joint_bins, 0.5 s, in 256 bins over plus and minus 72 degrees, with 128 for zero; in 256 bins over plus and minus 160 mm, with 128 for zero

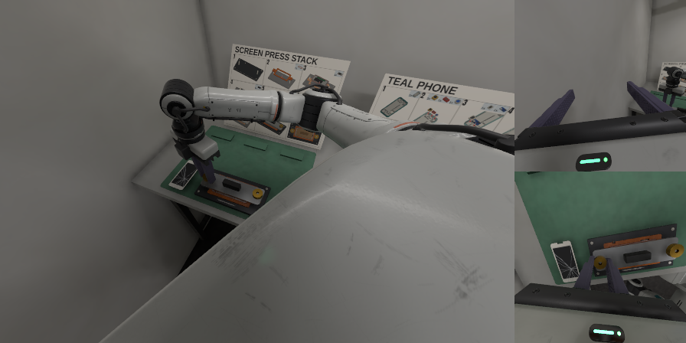R joints 65 34 -68 96 -110 100 139, 479 -162 48, 0 -1 -100, -99 -13 0, 28. L joints 6 44 70 134 -80 89 -4, 361 385 427, 91 -41 -11, -41 -91 0, 128. Torso joints 346. Base. Head -42 52. Camera 125 -50 506, 45 -41 -79, -68 -74 0

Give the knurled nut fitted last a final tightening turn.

128 128 128 128 128 128 128 77 128 128 128 128 128 128 128 255 128 128 128 128 128 128
